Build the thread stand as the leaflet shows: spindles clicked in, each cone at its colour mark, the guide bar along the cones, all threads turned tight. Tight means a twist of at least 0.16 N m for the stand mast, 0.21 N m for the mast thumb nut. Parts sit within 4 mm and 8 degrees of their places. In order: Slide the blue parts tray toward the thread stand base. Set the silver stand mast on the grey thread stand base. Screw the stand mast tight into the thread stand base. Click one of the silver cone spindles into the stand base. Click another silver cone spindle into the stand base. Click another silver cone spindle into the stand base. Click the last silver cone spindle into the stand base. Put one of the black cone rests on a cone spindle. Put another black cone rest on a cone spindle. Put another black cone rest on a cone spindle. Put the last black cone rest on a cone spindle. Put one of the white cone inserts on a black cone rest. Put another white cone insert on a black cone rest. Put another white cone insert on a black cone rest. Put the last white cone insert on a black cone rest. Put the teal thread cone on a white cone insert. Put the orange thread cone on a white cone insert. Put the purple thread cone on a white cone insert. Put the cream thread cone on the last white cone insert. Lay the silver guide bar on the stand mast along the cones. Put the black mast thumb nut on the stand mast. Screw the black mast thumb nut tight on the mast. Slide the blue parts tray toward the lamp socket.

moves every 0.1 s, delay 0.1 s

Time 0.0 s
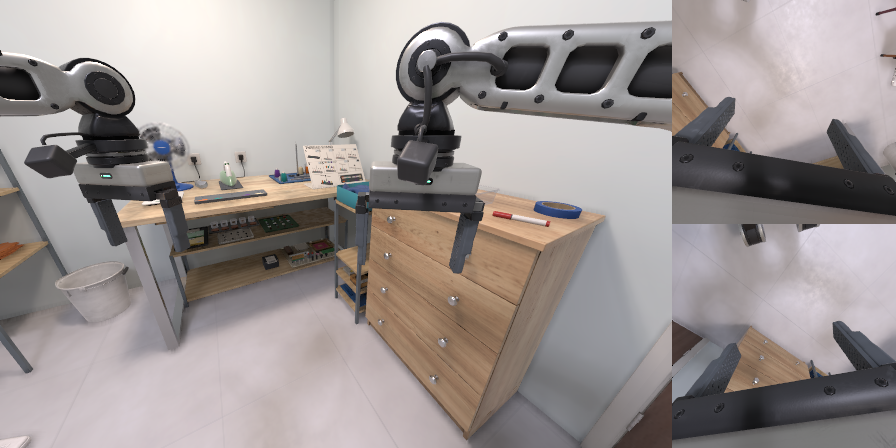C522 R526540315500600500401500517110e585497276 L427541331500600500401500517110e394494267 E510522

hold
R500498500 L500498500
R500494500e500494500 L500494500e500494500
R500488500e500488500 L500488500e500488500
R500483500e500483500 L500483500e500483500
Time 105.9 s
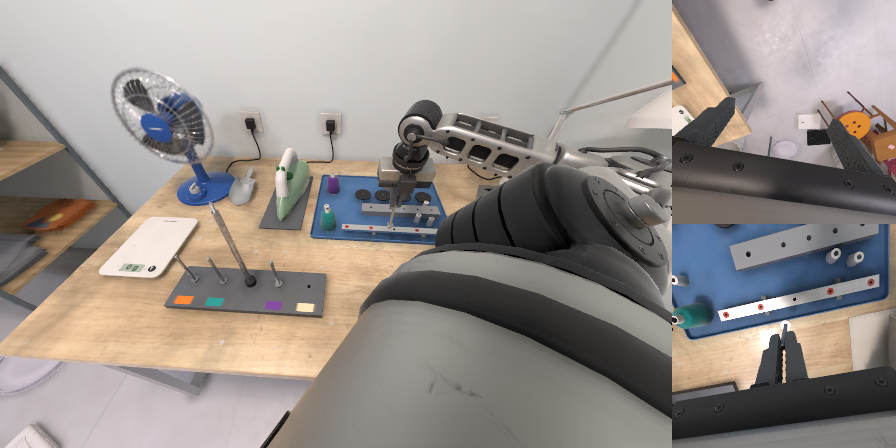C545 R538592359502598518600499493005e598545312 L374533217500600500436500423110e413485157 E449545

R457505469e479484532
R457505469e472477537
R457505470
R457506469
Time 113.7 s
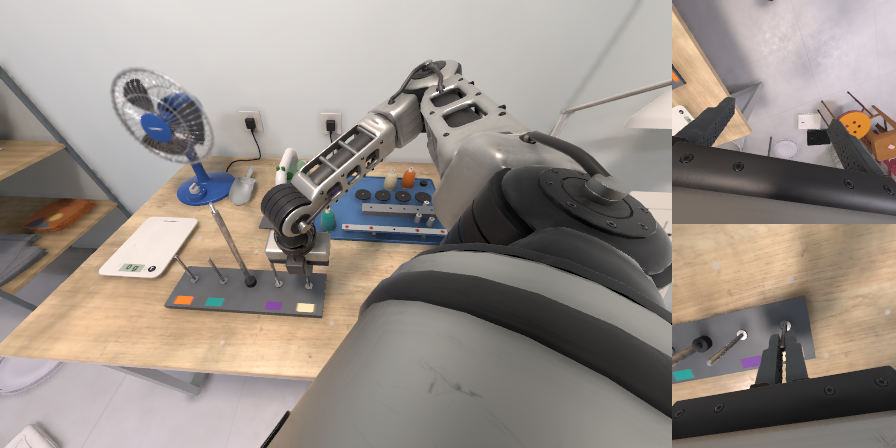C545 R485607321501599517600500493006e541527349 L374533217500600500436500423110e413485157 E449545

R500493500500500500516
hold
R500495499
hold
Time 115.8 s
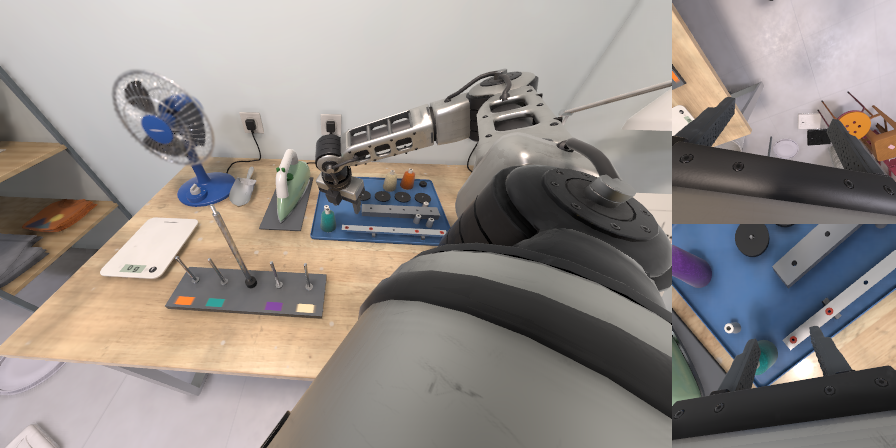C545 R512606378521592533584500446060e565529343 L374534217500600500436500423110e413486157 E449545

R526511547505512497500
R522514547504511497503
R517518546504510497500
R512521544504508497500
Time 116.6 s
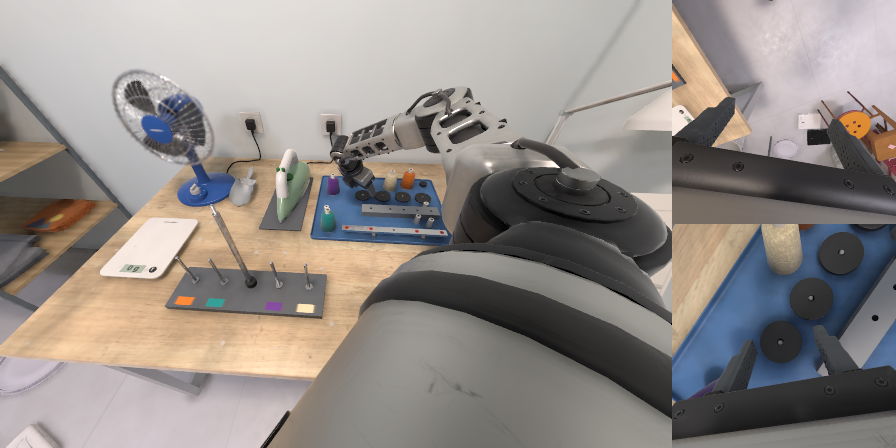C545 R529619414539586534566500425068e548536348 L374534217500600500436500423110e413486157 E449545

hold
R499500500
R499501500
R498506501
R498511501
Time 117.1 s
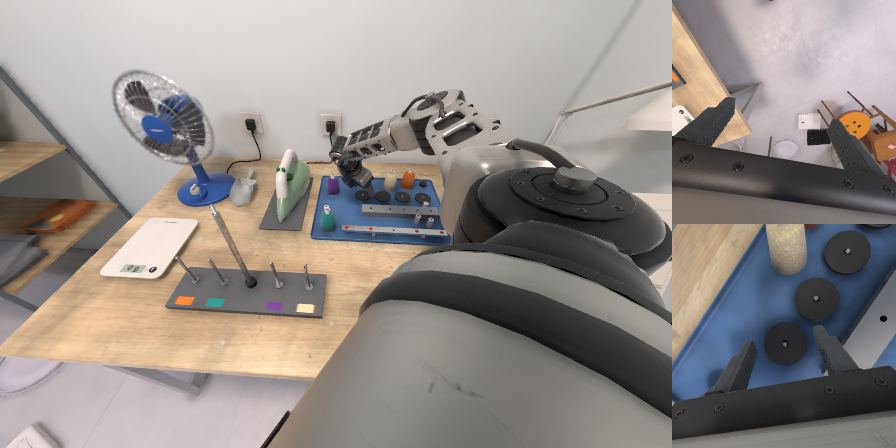C545 R528620415539586534566500425068e547536348 L374534217500600500436500423110e413486157 E449545

R499514501
R499513500
R499508500
hold
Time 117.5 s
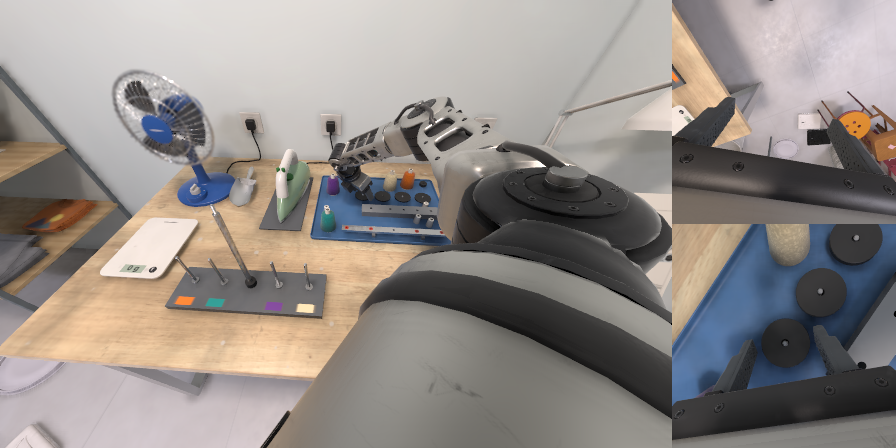C545 R528625415539586534566500425068e544539348 L374534217500600500436500423110e413486157 E449545

hold
R500499500500500500460
R500499500500500500460
R500500500500500500460
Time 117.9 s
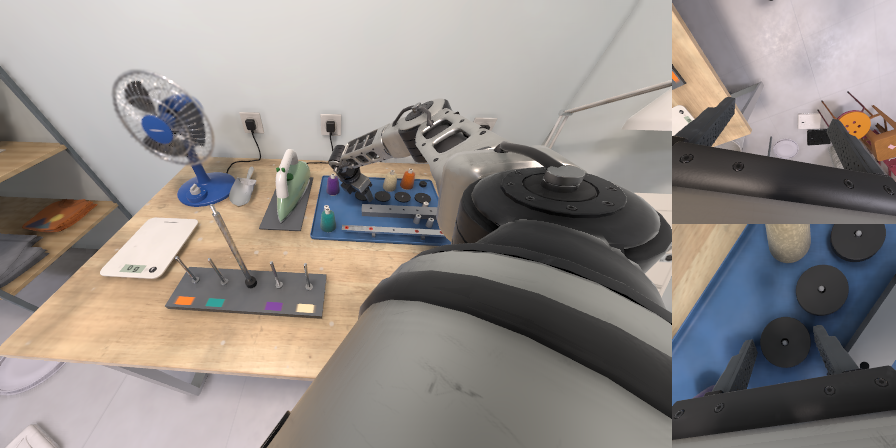C545 R528626415539586534566500425060e543540348 L374534217500600500436500423110e413486157 E449545

R500500500500500500490
R500500500500500500490
R500500500500500500490
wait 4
R498489498
R494480495500499500500
R482479486499497500500
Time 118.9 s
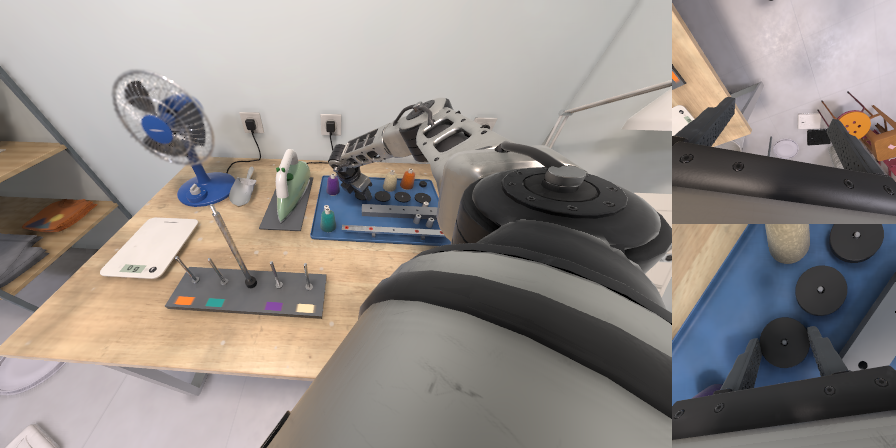C545 R527624415539585534566500425055e544539348 L374534217500600500436500423110e413486157 E449545

R471483478499495500500
R463484472500495500500
R460484470500494500500e494489502
R457484470500493500500e486489503
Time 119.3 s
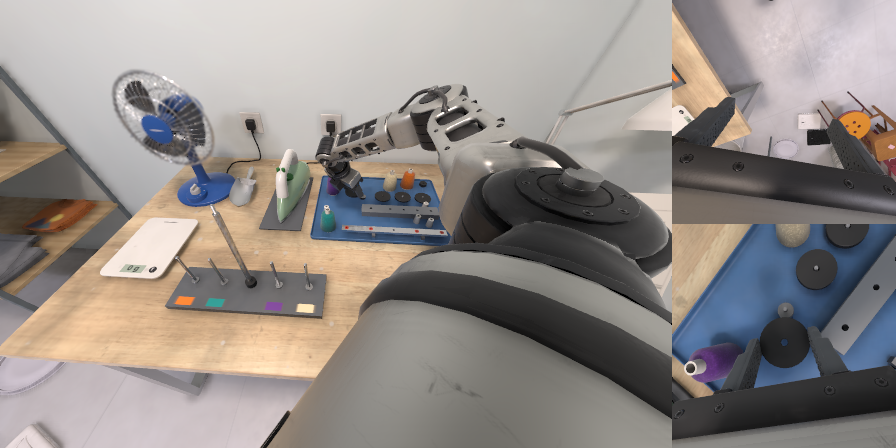C545 R516616406536586536570500429055e547534348 L374534217500600500436500423110e413486157 E449545

R456484471500493500500
R455485472499493500500
R454487473499493500500
R453488474500492500500
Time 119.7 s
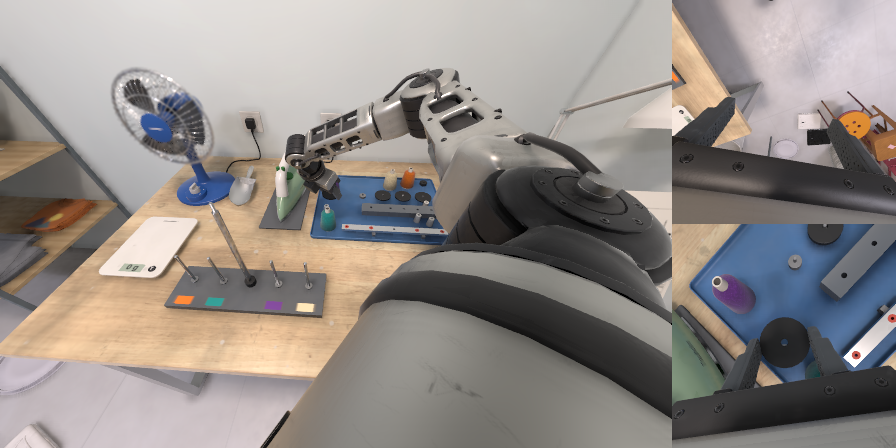C545 R496608394532586540578500437055e540529349 L374533217500600500436500423110e413485157 E449545

R452488475500492500500
R452488475500492500500
R453488475500492500500e465493495
R452488475500492500500
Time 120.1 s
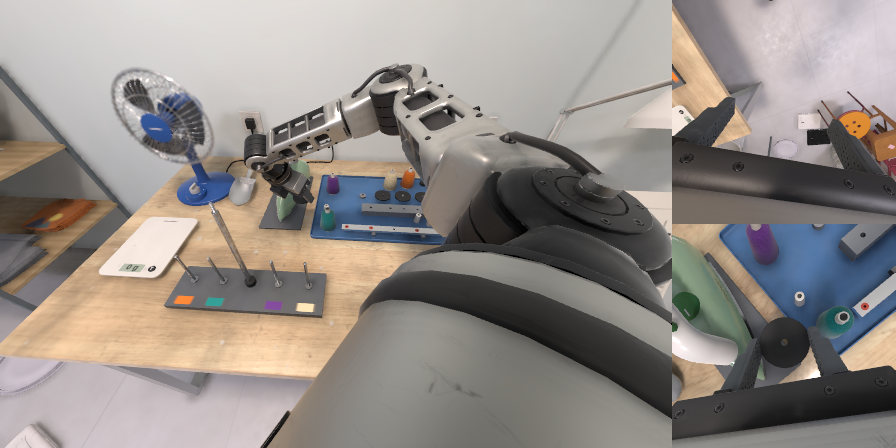C545 R475602382527586544585500447055e526528349 L374533217500600500436500423110e413485157 E449545

R452487475500492500500
R453488474500492500500
R453489473500492500500
R455491470500492500500
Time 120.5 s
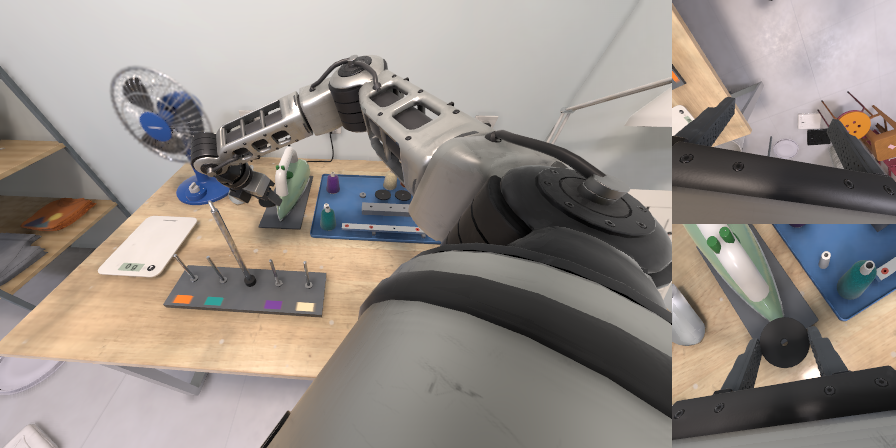C545 R454596371522586547591500458055e510525345 L374532217500600500436500423110e413485157 E449545

R457493467500493501500
R460496464500494501500
R462499460500495500500
R465502457500496500500
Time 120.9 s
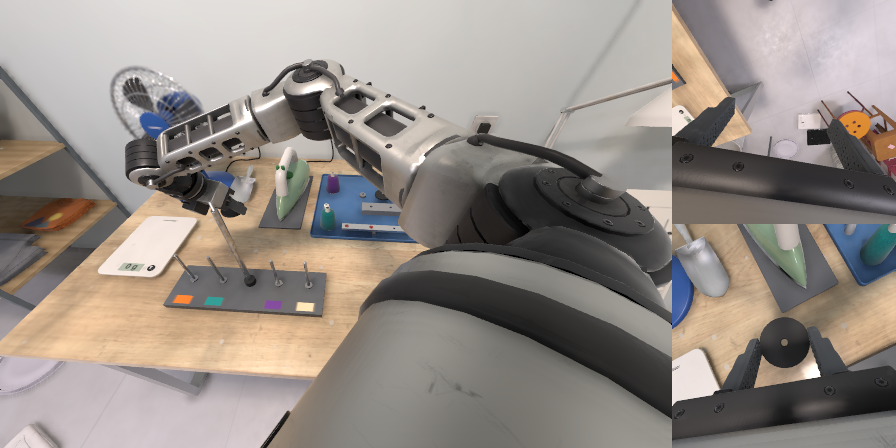C545 R435593357517586549595500468055e495525338 L374532217500600500436500423110e413485157 E449545

R468504456500496500500
R471505457500496500500
R473504459500497500500
R478503467500498501500
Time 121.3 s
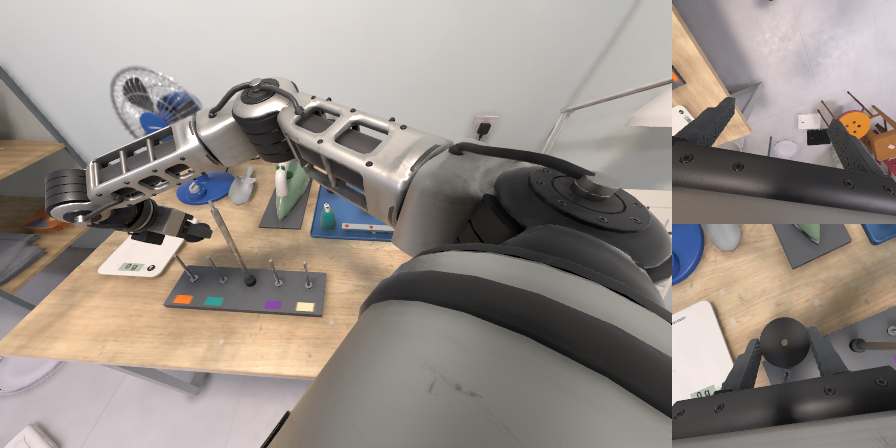C545 R420594338514586550596500474055e480528326 L374532217500600500436500423110e413485157 E449545

R484503477500498501500
R492501489
R498500497
R500500500
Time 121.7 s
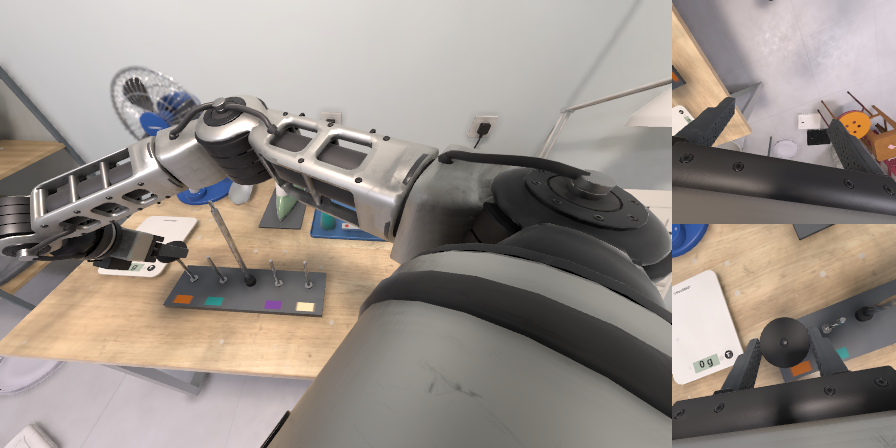C545 R413595327512586550597500476055e474530318 L374532217500600500436500423110e413485157 E449545

hold
hold
R500503500
R500507501
R499509501
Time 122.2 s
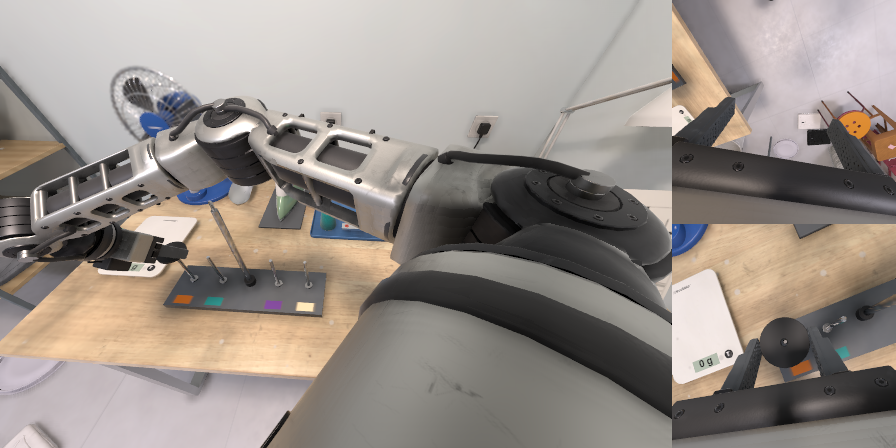C545 R413596327512586550597500476055e474530318 L374532217500600500436500423110e413485157 E449545

R499508500
R500504500
hold
hold
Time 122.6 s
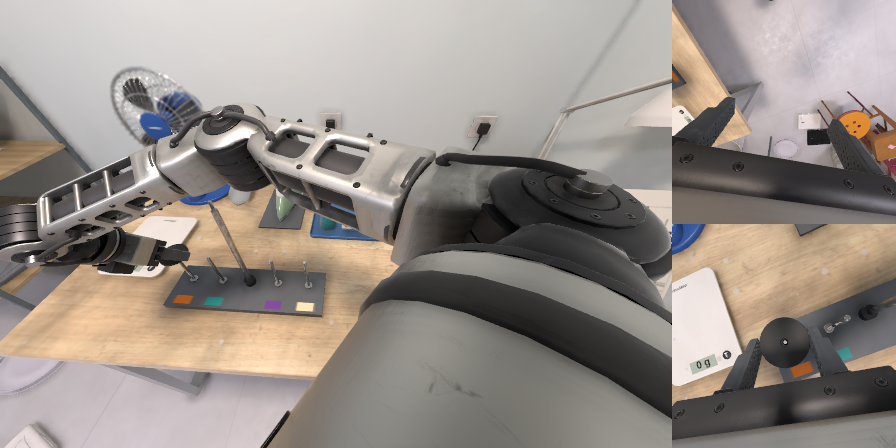C545 R413598327512585550597500476055e473532317 L374532217500600500436500423110e413485157 E449545

R500496500
R500490500e499490500
R500492500e498492499
hold
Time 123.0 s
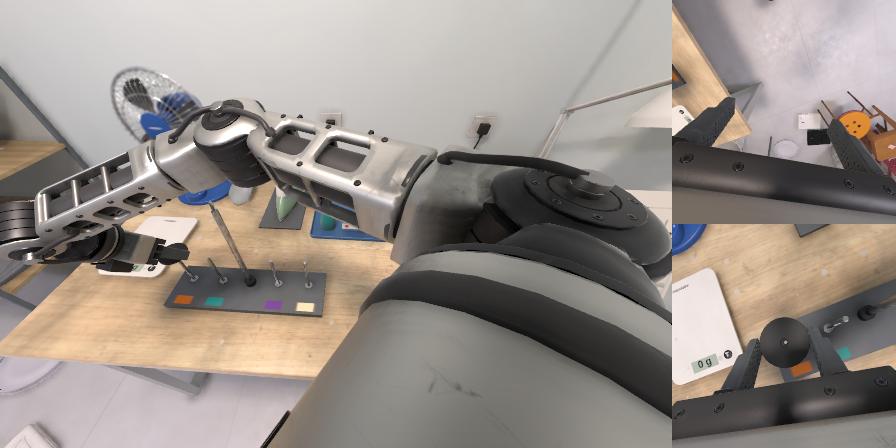C545 R413597327512586550597500476055e473531317 L374532217500600500436500423110e413486157 E449545

hold
hold
R500505500
R500509500
